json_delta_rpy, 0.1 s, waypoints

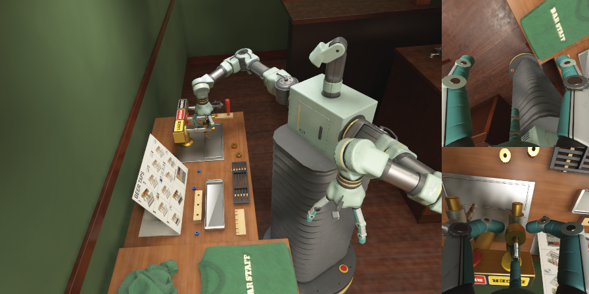R 289 -563 203, 0 0 -100, 82 58 0, 40, tips 0 -28 132, 24 13 132, -24 14 133. L 334 358 450, 0 0 -100, 84 -54 0, 142, tips 0 82 147, 71 -41 147, -71 -41 147. Base. Camera 849 687 1204, -35 -68 -65, -86 51 -8

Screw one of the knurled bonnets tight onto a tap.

{"right": {"position": {"x": 0.0, "y": 0.2, "z": -0.4}, "rotation": {"roll": -0.4, "pitch": -0.2, "yaw": 46.0}, "thumb": {"thumb_x": 0.0, "thumb_y": 0.8, "thumb_z": -1.0}, "index": {"index_x": 0.1, "index_y": 0.1, "index_z": -0.1}, "middle": {"middle_x": -0.3, "middle_y": -0.3, "middle_z": -0.2}}, "left": {"position": {"x": 0.2, "y": 0.3, "z": -0.1}}, "base": {"forward": 0.0, "left": -0.2, "turn_left": 0.0}}
